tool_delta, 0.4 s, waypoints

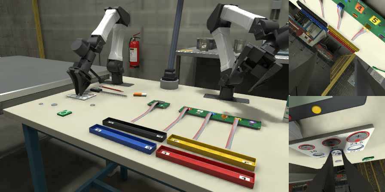R -299 285 913, -31 76 -57, 88 0 -47, 19. L 333 169 685, -68 48 -55, 73 49 -48, 75. Camera 304, 0 31 95, 100 -1 0

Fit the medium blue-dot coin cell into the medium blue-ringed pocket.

R501500500499501499515 L500500500
